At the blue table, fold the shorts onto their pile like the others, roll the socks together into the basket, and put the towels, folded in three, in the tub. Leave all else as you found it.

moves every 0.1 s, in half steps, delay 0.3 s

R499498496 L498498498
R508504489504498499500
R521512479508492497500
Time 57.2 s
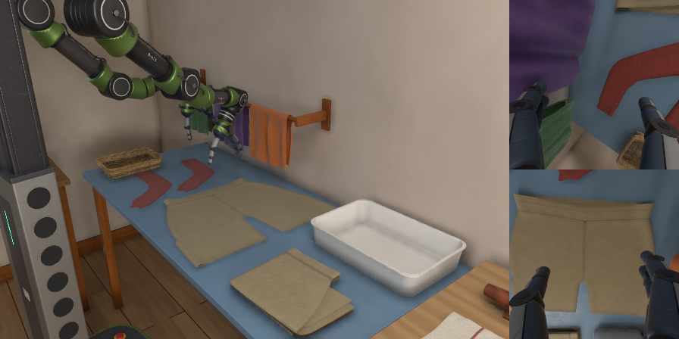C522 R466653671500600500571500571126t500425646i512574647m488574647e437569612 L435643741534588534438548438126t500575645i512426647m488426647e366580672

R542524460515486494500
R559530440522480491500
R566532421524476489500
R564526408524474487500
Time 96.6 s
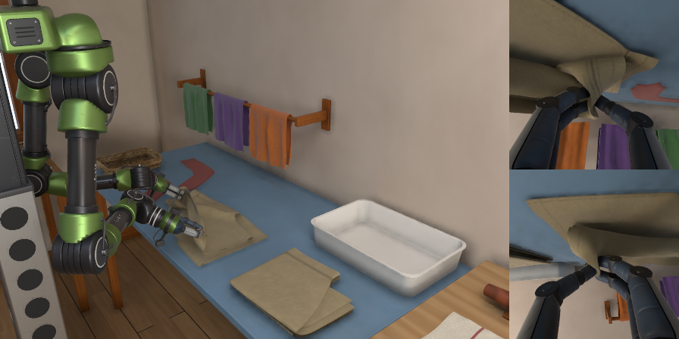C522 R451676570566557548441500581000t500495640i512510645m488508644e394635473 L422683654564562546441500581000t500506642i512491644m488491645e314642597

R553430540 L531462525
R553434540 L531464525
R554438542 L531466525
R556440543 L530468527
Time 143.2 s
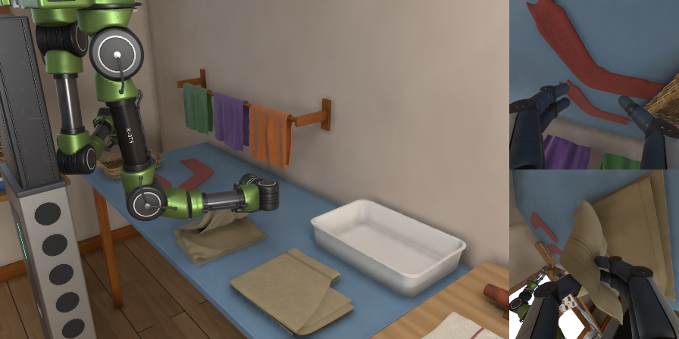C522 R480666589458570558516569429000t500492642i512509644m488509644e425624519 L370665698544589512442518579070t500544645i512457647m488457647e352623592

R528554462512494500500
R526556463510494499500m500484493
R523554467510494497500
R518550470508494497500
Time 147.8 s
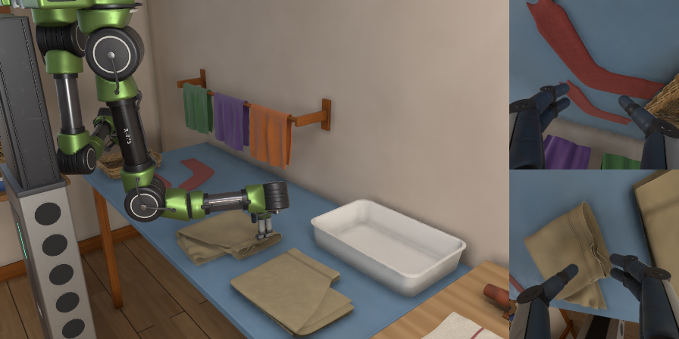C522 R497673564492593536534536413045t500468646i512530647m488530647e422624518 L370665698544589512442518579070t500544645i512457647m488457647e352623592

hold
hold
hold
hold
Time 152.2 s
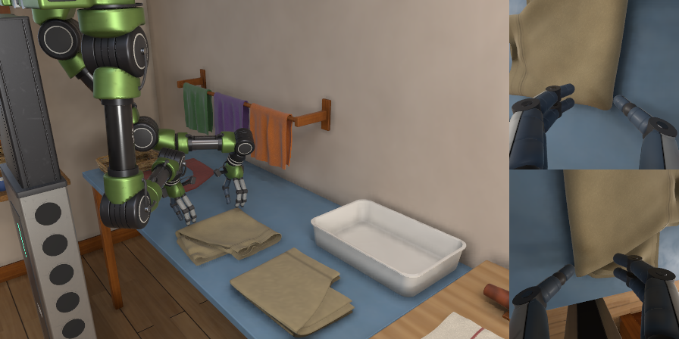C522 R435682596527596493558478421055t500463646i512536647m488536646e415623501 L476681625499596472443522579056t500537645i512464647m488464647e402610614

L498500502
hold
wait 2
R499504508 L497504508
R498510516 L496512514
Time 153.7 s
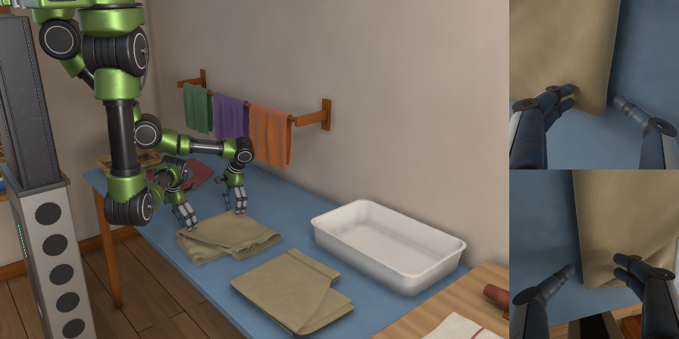C522 R435692600527596493558478421055t500463646i512536647m488536646e416623506 L475692628499596472443522579056t500537645i512464647m488464647e405607615

R498510498 Lt500500501
hold
Rt500497501
Rt500496501 Lt500502501
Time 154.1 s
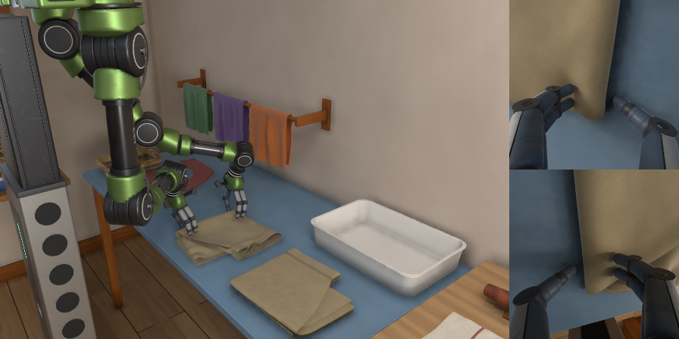C522 R434694600527596494558479421053t500465645i512536647m488536646e416623506 L475694629498596473443521579055t500536645i512464647m488464647e407606616

Rt500499501 Lt500501501
R501506494494502497500i500498500m500498500 L501506496494500497500t500496500i500503499m500503499
R503506494492502497500t500501501i500496500m500496500 L501506496493500495500t500491499i500507499m500507499
R503506492493500495500t500505500 L501506494t500482497i500514498m500514498
R503506490493500495500t500512498i500491499m500491499 L501504494493500495500t500480495i500515497m500516497
R503508490493500495500t500522494i500484496m500485496 L501502494495500495500t500480494i500518496m500518496
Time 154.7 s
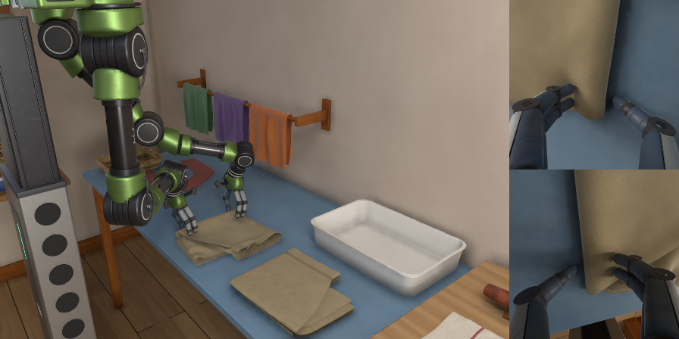C522 R434694600527596493557479421052t500466645i512535647m488535647e416624506 L475694629498596473442521579054t500536645i512465646m488465646e407606616

R503506490493500495500t500523493i500482496m500482496 L501498496495500495500t500505503i500497502m500498501
R501500494493500495500t500513497i500488498m500488498 L501498496495500495500t500505504i500497502m500498502
R499498496493500495500t500501502i500497501m500496501 L500500498495500495500t500505504i500497502m500498502
R499500496493500495500t500496504i500500502m500500502 L501500496493500495500t500500501m500501501
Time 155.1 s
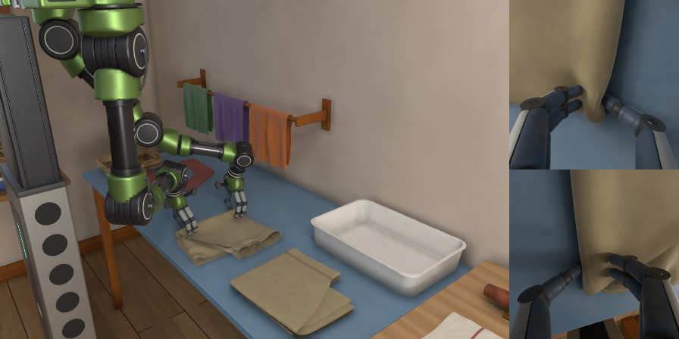C522 R435695599529595490557475422027t500480642i512524645m488525645e417624507 L476695628501595469443526578018t500515640i512480643m488480644e405607616

R501502496493500495500t500496503 L501502496493500495500t500503501i500501501
R503502494493500495500t500497502i500501501m500501501 L501502494493500495500t500499500i500501500m500501500
R503500494493500495500t500497502 L501502494493500495500t500495499i500504499m500504499
R503500494495500495500t500496502i500502501m500501501 L501502492493500495500t500489497i500508498m500508498
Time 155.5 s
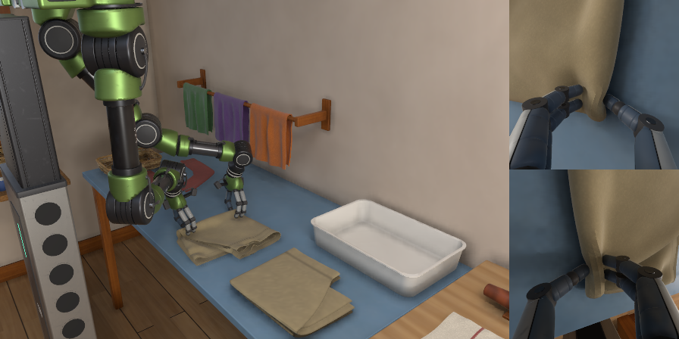C522 R435695599532594486556470423019t500483643i512519646m488520645e417624509 L476694627504594466444530577027t500521644i512477646m488477646e404608617

R503502494495500495500m500501501 L503502494t500487496i500510497m500510497
Rt500496501 L501500496496500497500i500508498
Rt500496501 L500500498t500498500i500503500m500503500
Rt500495501 Lt500503502i500500501m500500501
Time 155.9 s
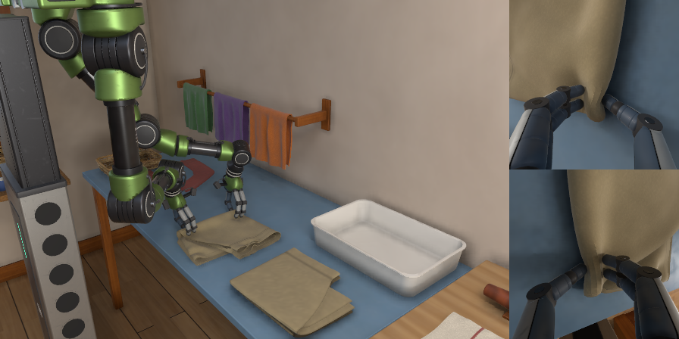C522 R436694598534592483555465424022t500481645i512520646m488521646e417624510 L477695626506592462445535576018t500516643i512480645m488480645e403609617

Rt500501501i500495500m500496500 Lt500501501i500501500m500501500
Rt500503501i500494500m500495500 Lt500493498i500507498m500508498
Rm500495500 Lt500484493i500514495m500514495
Rt500504501i500494500m500494500 Lt500487494i500511496m500511496
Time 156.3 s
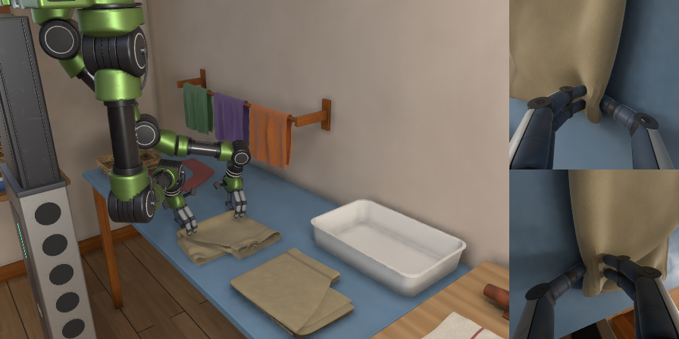C522 R436694598535592482555464425024t500480645i512521647m488521647e417624510 L477695626507592461445536575015t500514643i512482646m488482646e403609617

Rt500504500i500493499m500494499 Lt500486494i500513496m500513496
Rt500505500i500493499m500494499 Lt500485493i500515494m500515494
Rt500501500i500493499m500494499 L498500500t500483491i500517493m500517493
Ri500493499m500494500 Lt500481490i500519492m500519492
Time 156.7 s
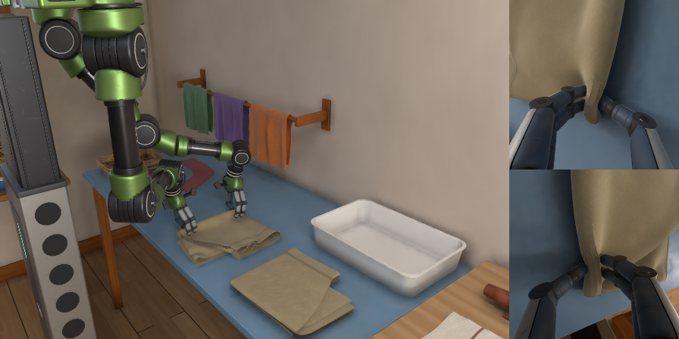C522 R436694598535592482555464425016t500483646i512516648m488516647e417624510 L477695626507592461445536575008t500509641i512484645m488485645e403609617

Ri500493499
Ri500492499m500493499
Ri500497499m500492499 Li500520492m500519492
Rm500492499
Rt500507498i500491497m500493497
Rt500517492i500482492m500485492
R498504498t500527486i500474488m500477488
Rt500529484i500474486m500476487
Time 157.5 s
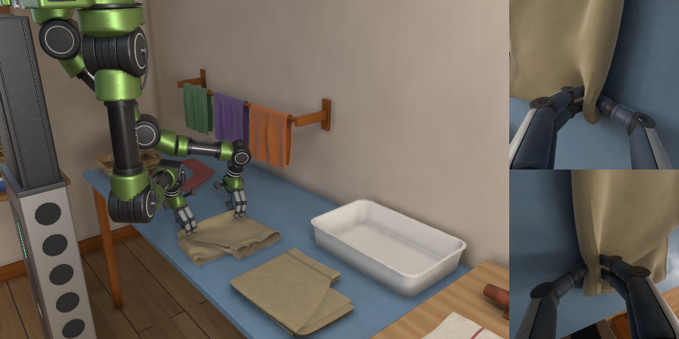C522 R436694598535592481555464425011t500483646i512513648m488511649e417624510 L477694626507592461445536575006t500508641i512484645m488485645e403609617

Rt500527485
Ri500476487
Rt500525486 L498500500
hold
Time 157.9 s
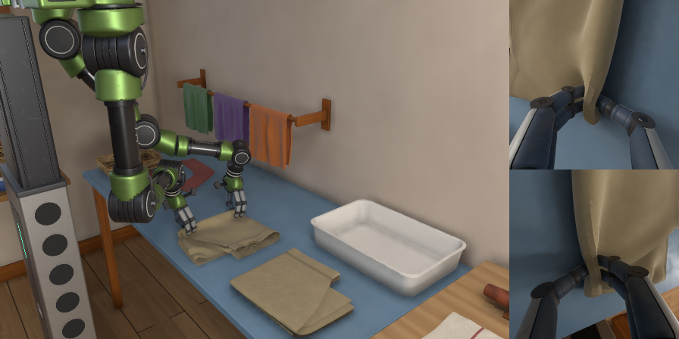C522 R436694598535592481555463425005t500487644i512509647m488509647e417624510 L477694626507592461445536575006t500508641i512484645m488485645e403609617

R496502499
hold
hold
R498502498 L498498500
hold
R498500498
Lt500481490
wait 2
R498492498498500500500 L496490501498500498500
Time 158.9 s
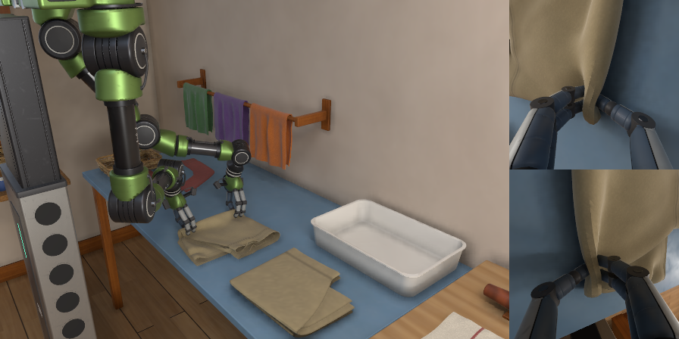C522 R436694598535592481555463425004t500487644i512509647m488509646e417624510 L477694626507592461445536575006t500508641i512485645m488485645e403609617

R501482496 L496478501
R503468494494498497500 L495466503497500495500
R505460493495496495500 L498458502495496495500m500519492
R505454491493494495500t500520490i500480490m500482491 L498454502493494495500
R505452491493492495500t500515494i500485493m500486494 L498452502493492495500
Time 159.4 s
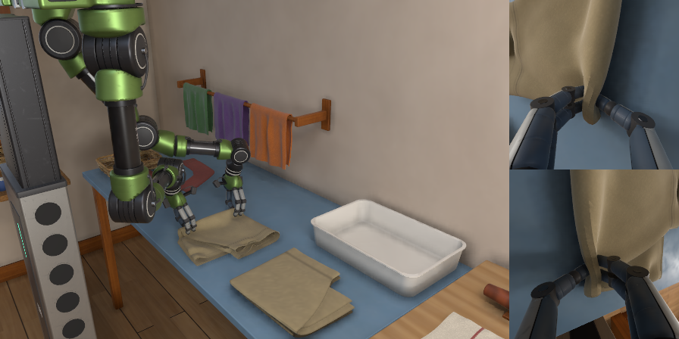C522 R437691597536591480555462425004t500488643i512509647m488508646e417624510 L477691626508591460445538575005t500507641i512485645m488486645e401610617

R505454491493492495500t500511496i500488495m500490496 L500452502493492495500
R507454491493492493500 L499454504493492495500m500519492
R508456489491490493500 L497454504491492493500
R510456489491490491500 L497454504491490493500
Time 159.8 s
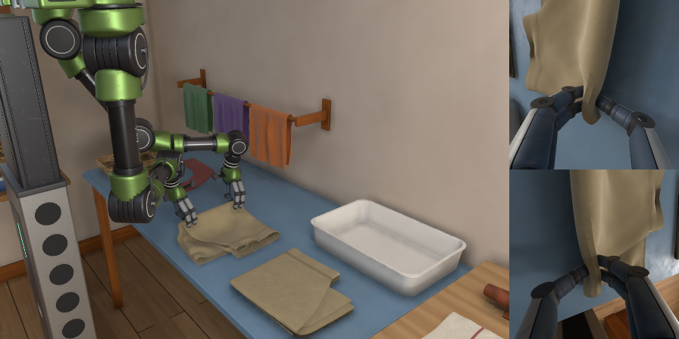C522 R438684596539589478557458429005t500487644i512509647m488509646e417624510 L477683627513589457443542571005t500507641i512485645m488486645e397612617

R510456489489490490500 L497456504491490491500i500520491
R512456490489490490500 L497456504489490492500
R512456490489488490500 L499456504489488490500
R514456490489488490500 L499456504489488490500t500484492i500518493m500517493
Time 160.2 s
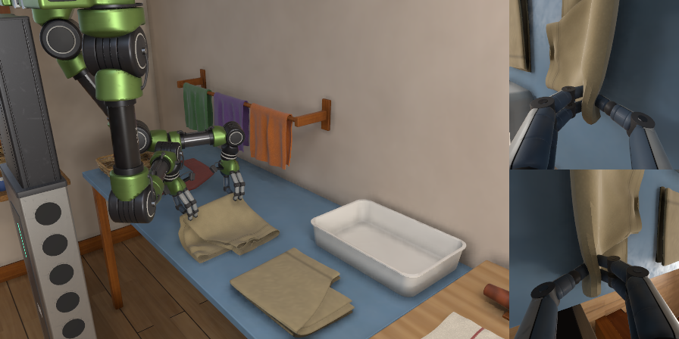C522 R440676594545586476558452435005t500487644i512509647m488509646e417624510 L477676627519586453442548565005t500507641i512485646m488486645e393614618

R514458488489488490500 L499458504489488490500t500481490i500520491m500520491
R516460488490488488500 L499460504490488488500t500484491i500518492m500518492
R514462488490488488500 L499462504490488488500t500488495i500515495m500514495
R514466490490488488500 L497464504490488488500t500494499i500510497m500509497
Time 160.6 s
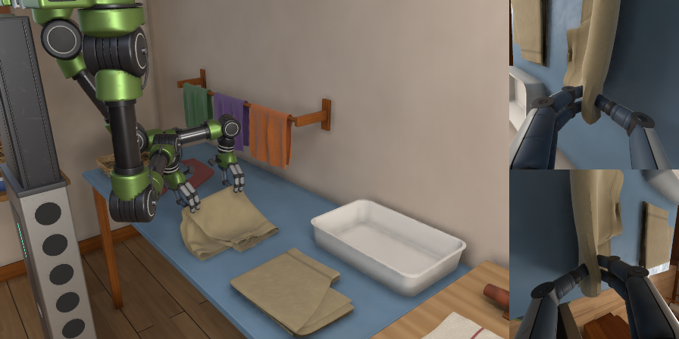C522 R443668592551582474560444442005t500487644i512509647m488509646e417624511 L477668628527582450440556558005t500507641i512485646m488486646e390615618

R512472490491490491500 L497472504491490491500t500495499i500509497m500508497
R509480493493492493500 L497478504493492493500t500494498i500510496m500509497
R505488495 L500486500t500493497
R500494498
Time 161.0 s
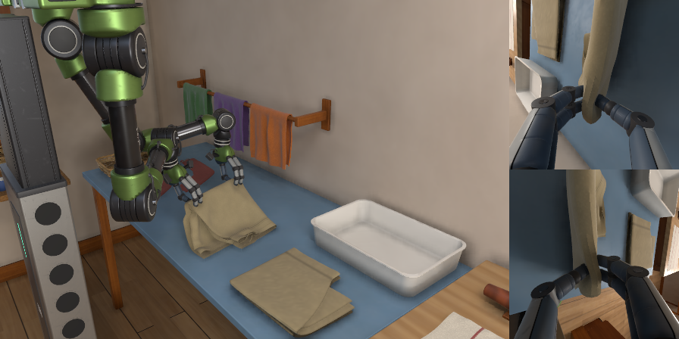C522 R446662591558577474560438450005t500487644i512509647m488509646e418624512 L477662629536577447440563550007t500508643i512484647m488485646e387617619

hold
Lt500492497
hold
hold
hold
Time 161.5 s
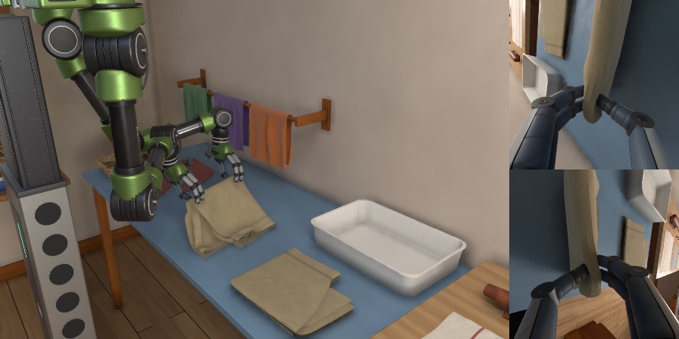C522 R447661590560576473560436452005t500487644i512509647m488509646e418624512 L477661629538575447440564548006t500508643i512484647m488485646e386617619

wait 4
R498498498
R498492498e500494500 L498492500e502492500
R498478498e500480500 L498478500e502478500
R498460498e500462502 L498458500e502462500
R496442497e500452502 L498442500e502450500
R496436497e499448504 L498436498e502446500
R496438499e499448504 L498436498e504446501
